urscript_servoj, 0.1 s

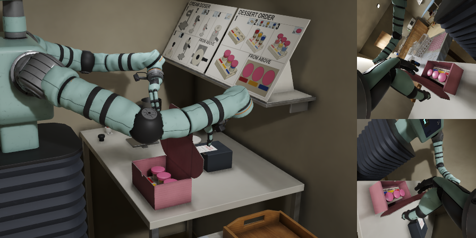R joints 48 52 -31 65 159 -124 -59, 475 -279 254, 4 30 -95, -48 84 25, 62, tips 13 1 104, 18 76 105, 3 77 105. L joints 60 38 -50 79 138 -86 -53, 470 43 256, 5 -27 -96, 43 87 -23, 59, tips 12 -4 105, 18 -75 105, 4 -75 105. Torso joints 378. Base. Camera -151 -1417 765, 41 85 -33, 90 -44 1
servoj([0.8438, 0.9087, -0.5348, 1.1411, 2.7781, -2.1726, -1.0379]) # right
rq_move(58) # right
set_thumb([0.013, 0.001, 0.104]) # right
set_index([0.018, 0.076, 0.105]) # right
set_middle([0.003, 0.077, 0.105]) # right
servoj([1.0526, 0.6580, -0.8740, 1.3822, 2.4018, -1.4981, -0.9192]) # left
rq_move(69) # left
set_thumb([0.012, -0.004, 0.105]) # left
set_index([0.018, -0.075, 0.105]) # left
set_middle([0.004, -0.075, 0.105]) # left
set_torso([0.378])
set_base([0.000, 0.000, 0.0000])

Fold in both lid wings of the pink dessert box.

servoj([0.8422, 0.9100, -0.5341, 1.1449, 2.7786, -2.1712, -1.0371]) # right
servoj([1.0641, 0.6208, -0.8601, 1.3036, 2.4592, -1.5685, -1.0024]) # left
set_base([0.000, 0.000, 0.0004])
